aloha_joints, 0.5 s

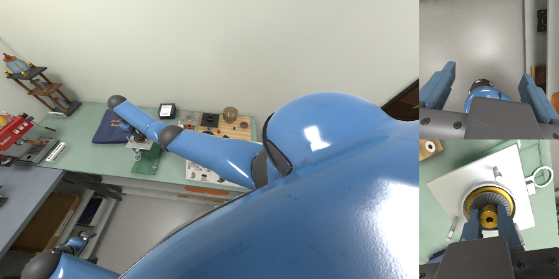R joints -17 59 38 0 -97 163, 702 -23 1007, 0 0 -100, -56 83 0, 25. L joints 30 -12 128 0 -96 0, 375 387 920, 29 18 -94, 50 -86 -1, 94. Torso joints 721. Base. Head -38 55. Camera 87 -44 1636, 45 -35 -82, -62 -79 0
[0.520, -0.201, 2.232, -0.008, -1.683, 0.002, 1.00, -0.299, 1.029, 0.663, 0.001, -1.687, 2.848, 0.27, 0.721, 0.000, 0.000, 0.000, -0.663, 0.960]

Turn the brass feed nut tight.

[0.520, -0.201, 2.232, -0.008, -1.683, 0.002, 1.00, -0.299, 1.031, 0.655, 0.001, -1.683, 2.651, 0.37, 0.721, 0.000, 0.000, 0.000, -0.663, 0.960]
